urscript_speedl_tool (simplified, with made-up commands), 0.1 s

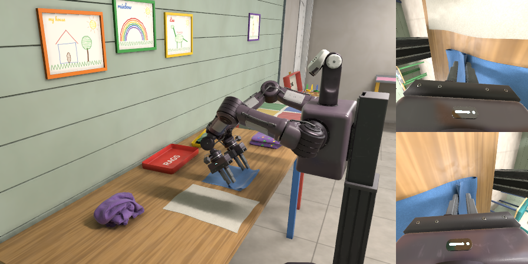R 246 681 1521, 53 78 -32, 67 -62 -41, 18. L 157 680 1362, 53 79 -32, -67 62 41, 19. Base. Camera 1486, 0 31 95, 100 0 0

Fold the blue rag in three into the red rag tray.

right: speedl(in_tool([0.000, 0.000, 0.000, 0.00, 0.00, 0.00]), a=5)
right: rq_move(212)
left: speedl(in_tool([0.000, 0.000, 0.000, 0.00, 0.00, 0.00]), a=5)
left: rq_move(212)
set_base([0.000, 0.000, 0.00])
